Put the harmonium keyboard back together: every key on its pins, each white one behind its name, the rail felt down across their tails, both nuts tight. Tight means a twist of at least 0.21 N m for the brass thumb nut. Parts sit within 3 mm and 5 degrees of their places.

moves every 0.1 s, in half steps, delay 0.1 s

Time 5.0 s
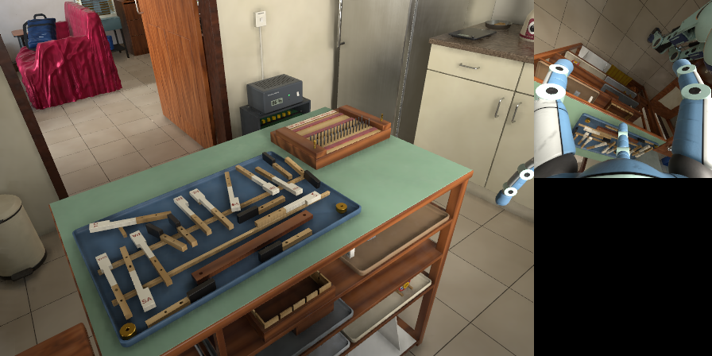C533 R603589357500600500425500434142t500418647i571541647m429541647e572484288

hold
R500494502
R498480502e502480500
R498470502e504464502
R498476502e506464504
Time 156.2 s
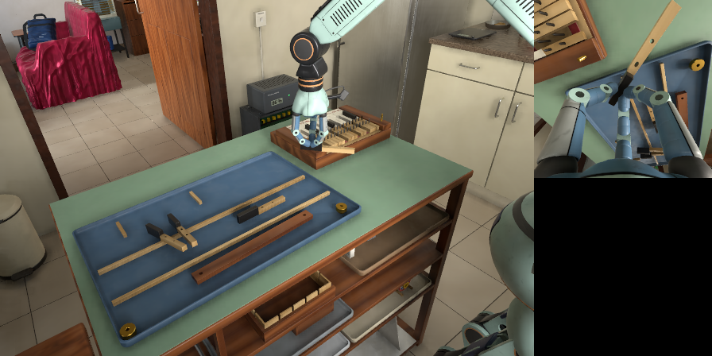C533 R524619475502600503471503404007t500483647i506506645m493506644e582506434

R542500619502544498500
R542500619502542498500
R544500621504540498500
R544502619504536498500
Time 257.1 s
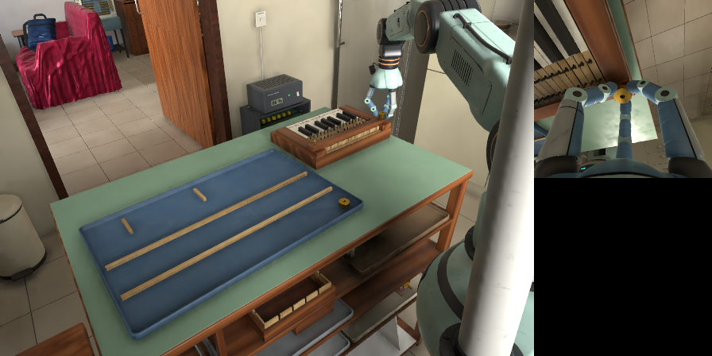C533 R586629533500600500597500474020t500482646i516505646m486513646e587545448

R496498498500510500500
R496498498500508500500t501524487i470499485m519467479
R498498498500508500500
R498498498500506500500t501524487i470500485m519467478
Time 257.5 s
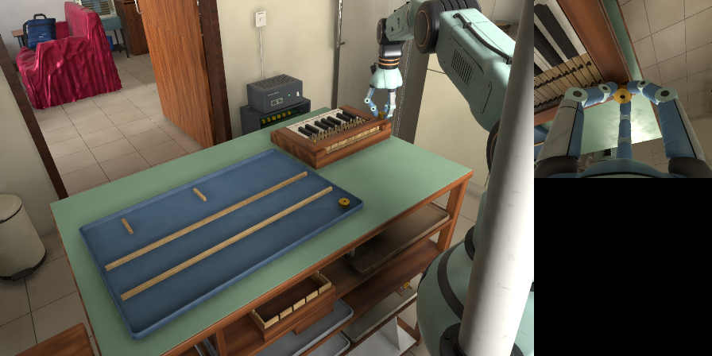C533 R586628533500600500595500469020t500482646i516506646m485513646e587545448

R496498498500506500500
R496498498500506500500
R496498498500506500500
R496498500500506500500t501523487i477490486
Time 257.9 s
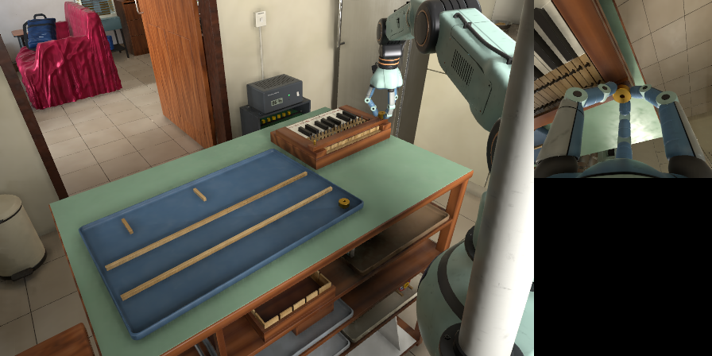C533 R586628532500600500594500465021t500481646i507516645m485512646e587545448

Ri490483491
R500498502500502500500t500525485i504481499m524478479
R506500500500502500500t500521489i500478495m520507494
hold
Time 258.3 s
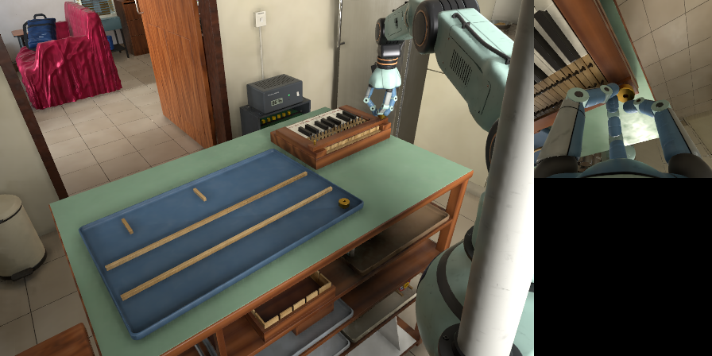C533 R585628532500600500593500462017t500485645i489515635m490488636e586545448

hold
Rt500524487i498477493m521505492
R506502502t500525486i497476492m522504491
hold
Rt500526485i496476491m523504490
Ri495477491m522502490
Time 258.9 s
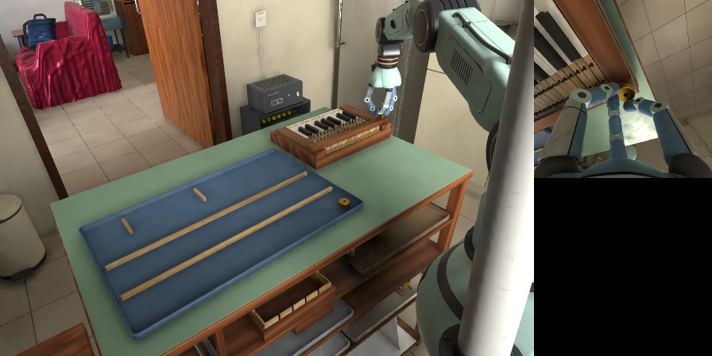C533 R585628532500600500592500462016t500485647i489516637m491488638e586545448

R506496502t500518490i501481496m516505495
R506490502t500502496i517490504m501514503
R506486502500494500500t500491499i530498508m488521507
R508482503500486500500t500489499i534500509m484523508
R506494498500476500500i524504506m486520506
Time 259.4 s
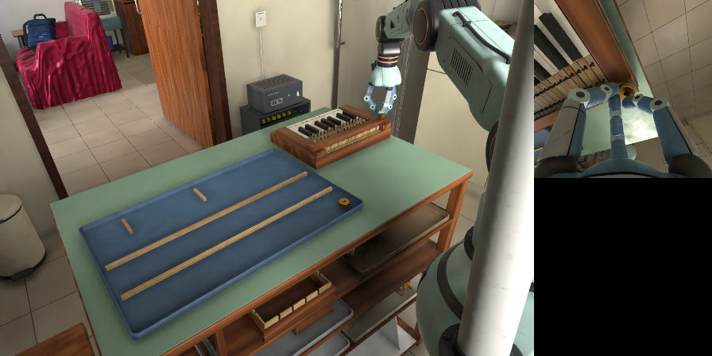C533 R585626533500600500593500463008t500484646i500509640m490496641e586544448

R500500500500466500500i511502502m494508502
R498500500500446498500
R498500500500424498500
R500500500500412500500
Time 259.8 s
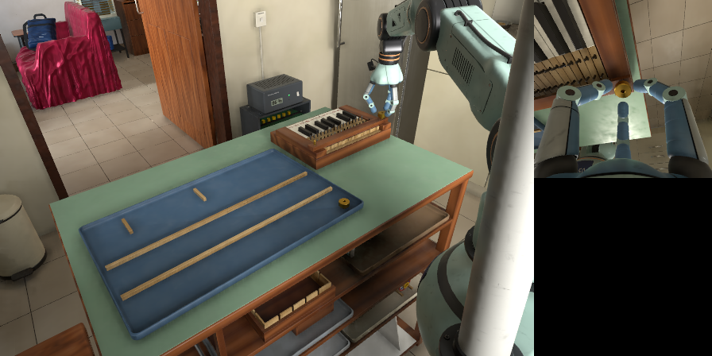C533 R586625533500600500599500489036t500474646i522513646m477513647e587543448

R502500500500408500500
R502500500500408500500
R500498500500408500500
R500500500500412500500
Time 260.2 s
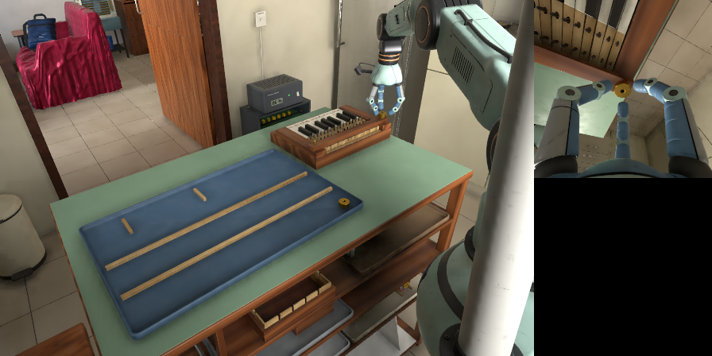C533 R586625532500600500584500554036t500474646i523513646m477513647e587543448

R500500500498424500500
R500500500498452500500
hold
hold
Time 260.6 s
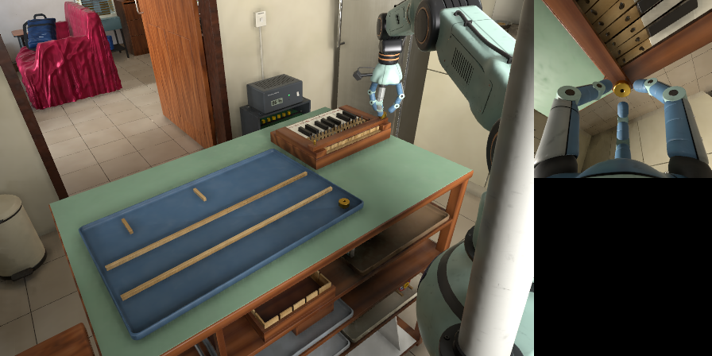C533 R586625533500600500545500589036t500474646i523513646m478513647e587544448

hold
R500510500
R500518498
R500516498
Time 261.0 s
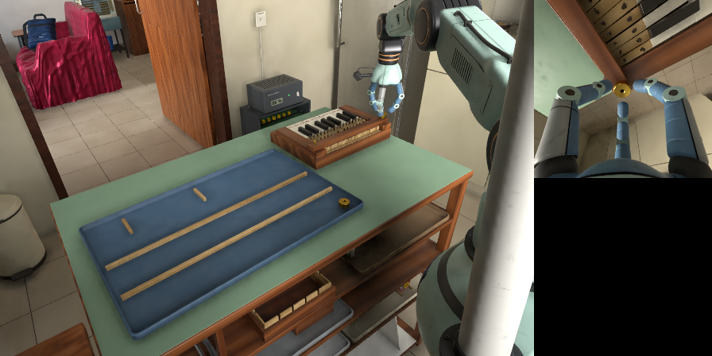C533 R586626532500600500545500589036t500474646i523513646m478513647e587544448

R500508500
hold
hold
hold
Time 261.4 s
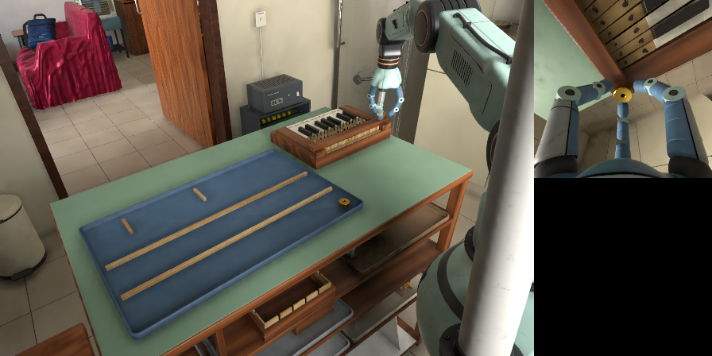C533 R586628532500600500545500589036t500474646i523513646m478513647e587545448

Rt500504501i497498501m504497500
R500500500500502500500
R500500500500506500500t500505500i496498500m504497500
R500500500500512500500t500506500i495497500m505497500
R500500500500524500500t500506500i495497500m505498500
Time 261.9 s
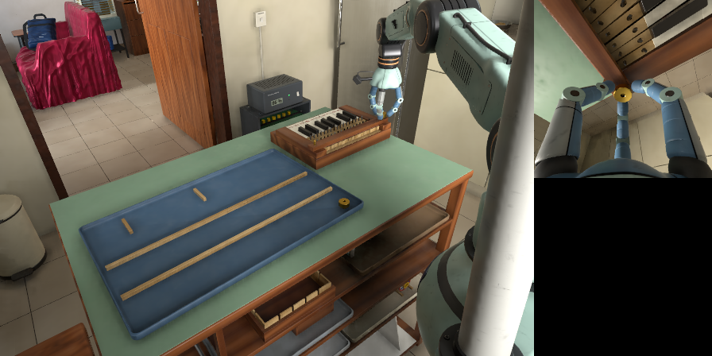C533 R586628532500600500548500588028t500479647i519511647m481511647e587545448

R500500500500534500500t500501500i495497500m501500500
R500500502500534500500t500504498i495498498m505496498
R500502502500530500500t500511494i486493492m513490492
R500502500502526500500t500516492i481492489m519487489
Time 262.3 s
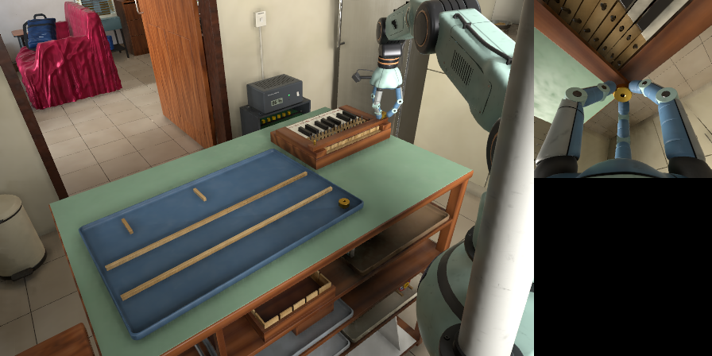C533 R586628532500600499566500575024t500480647i517508647m483512647e587545448

R500500500502524500500t500517492m519486488
R500498500500522500500t500518492i479493489m520483487
R500500500500522500500t500519491i476493487m521480485
R500500500500520500500t500519490i474493486m521479484
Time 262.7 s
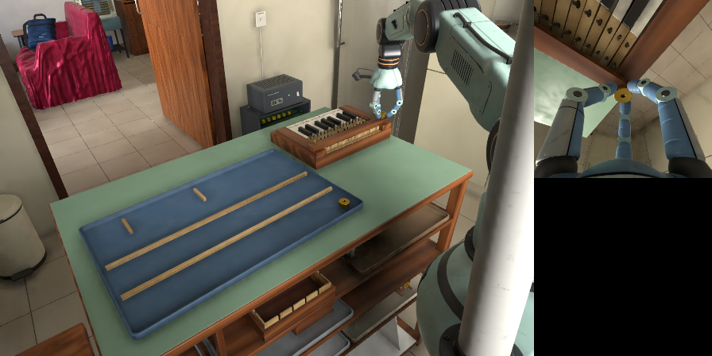C533 R585628532500600500578500562021t500482646i517506646m485513647e587545448

R500498500500518500500m521478484
R500498500500518500500i474494485
R500498500500516500500
R500498500500514500500i473495485m521478483
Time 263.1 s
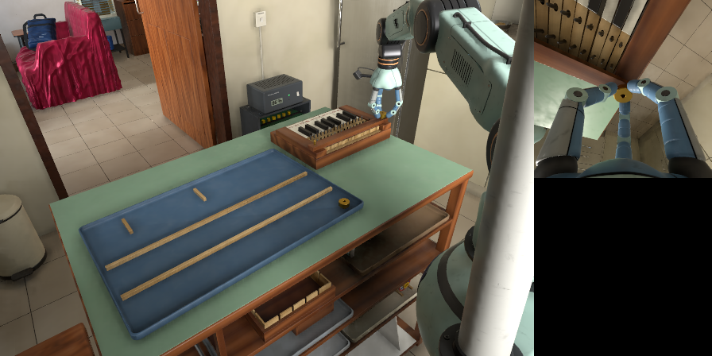C533 R585628532500600500586500551021t500482646i517506646m485512647e587545448

R500500500500514500500
R500500500500512500500i472496485m520477483
R500498500500510500500
R500498500500508500500i472497485m519476484
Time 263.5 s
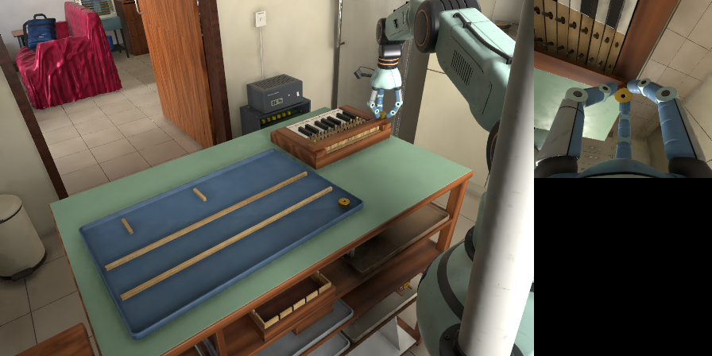C533 R585628532500600500590500544021t500482646i517506646m485512646e587545448

R500500500500508500500
hold
hold
R500500500500514500500
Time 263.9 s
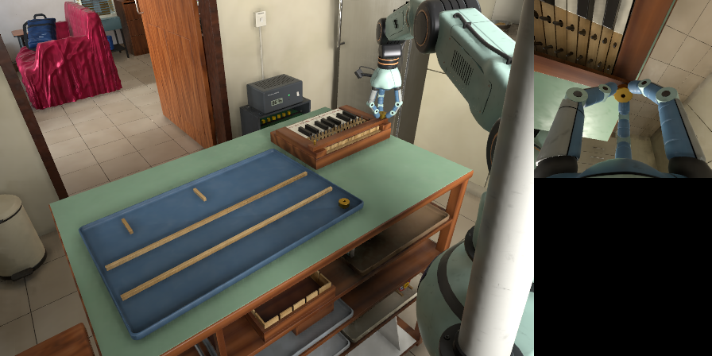C533 R585628532500600500591500541021t500482646i517507646m484511646e587545448

R500498500500526500500
R500498500500530500500i472497485m519476484
R500500500500528500500
R500500500500526500500
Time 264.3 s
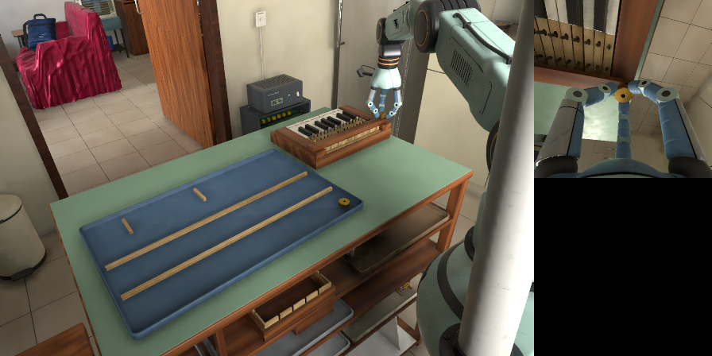C533 R585628532500600500597500525021t500482646i517507646m484511646e587545448

R500500500500526500500
R500500498500526500500i472499486m519474483
R500500498500524500500
R500500498500520500500i473500487m518472483
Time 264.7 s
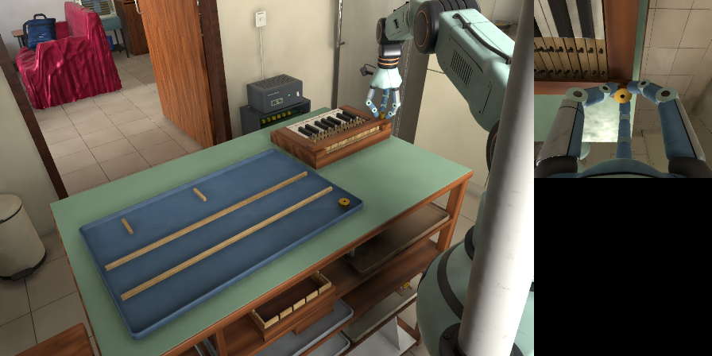C533 R586628533500600500600500508021t500482646i516506646m484513647e587545448

R500500498500518500500
R498500498500518500500
R498500498500516500500i477491487m522479483
R502500498500514500500i476488485m523493487
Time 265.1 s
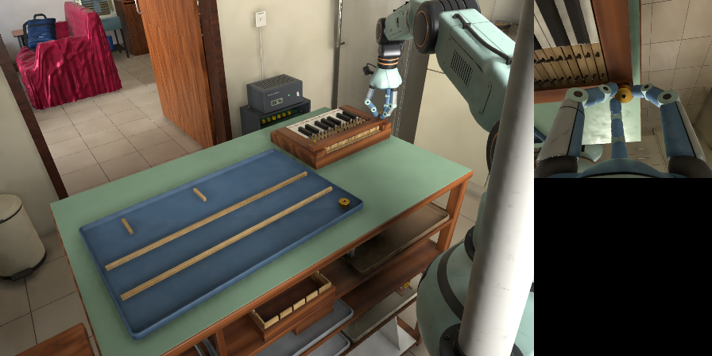C533 R585628533500600500600500496020t500485645i513515646m484491641e587545448

R506500494500512500500t500514493i477484485m516509496
R506500494500510500500
R506500496498508500500i478485485m516508495
hold
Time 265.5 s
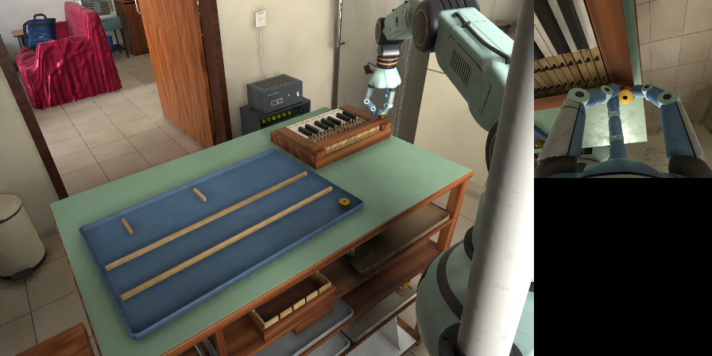C533 R585628533500600500599500488017t500486645i513515646m490489638e586545448

Ri478484485m517508494
hold
Ri478483485m518508494
Rt500510495i483487489m513503495
R506494494t500504498i494495497m504501499
R506488494500500500500t500499500i501501500m499501500
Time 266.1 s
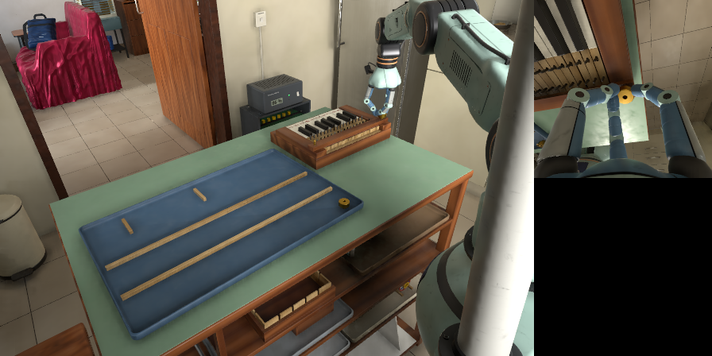C533 R585628533500600500599500487017t500485645i514514646m490489638e586545448

R506486496500496500500t500498500i502502500m497502501
R504486498500488500500t500497499i503504499m495503500
R502492500500478500500t500494500i506501500m492513505
R500498500500468500500t500493500i505498500m491515506
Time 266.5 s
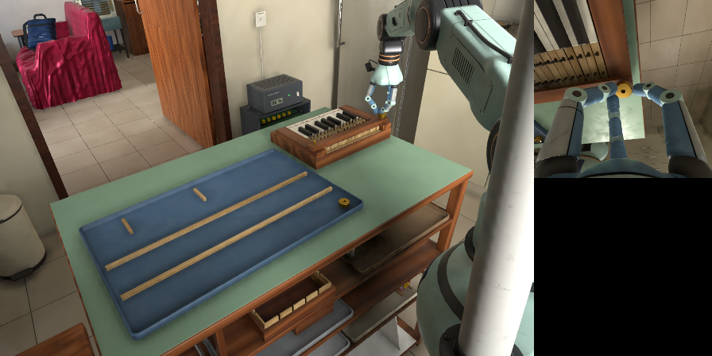C533 R586625532500600500600500493023t500481645i517516646m487491639e587543448

R500500500500450500500t500495501m493516506
R500500500500436500500i501497500m496512504
R500500500500432500500m498508502
R500502500500436500500
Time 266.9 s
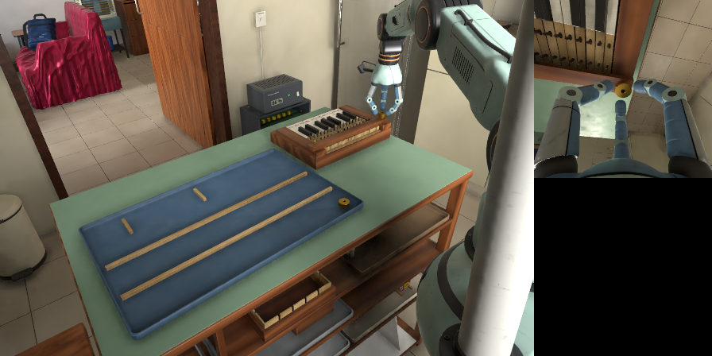C533 R586625532500600500595500532032t500475646i521513647m479509646e587543448

R500502500500450500500m499502501
R500502500500468500500
R500502500500482500500
Rm500501500
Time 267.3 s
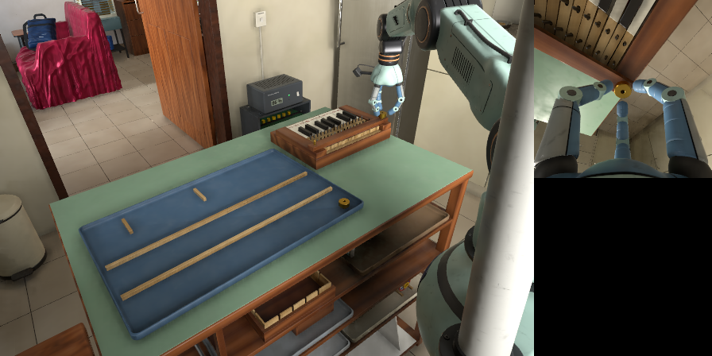C533 R586626532500600500579500561034t500475647i521513647m478512647e587543448

hold
hold
R500508500
R500514500
R500512500
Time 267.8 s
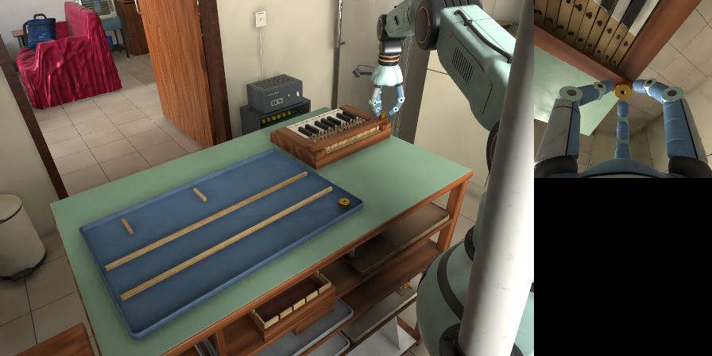C533 R586626532500600500578500562034t500475647i521513647m478512647e587544448

R500506500
R500504500
hold
hold
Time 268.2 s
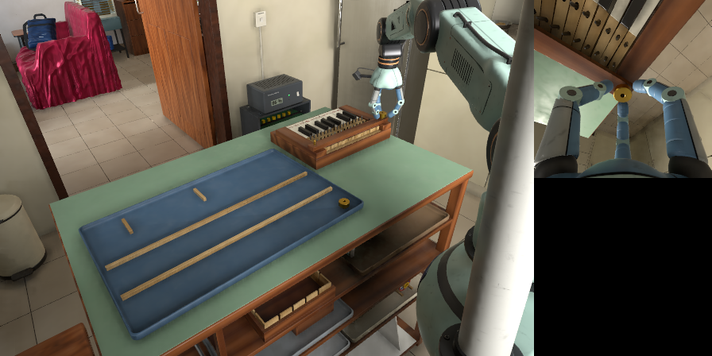C533 R586628532500600500578500562034t500475647i521513647m478512647e587545448

hold
R500498500500502500500t500505500i496497500m504498500
hold
R500500500500504500500t500505500i496497500m504498500
R500500500500510500500t500505500i496498500m504497500
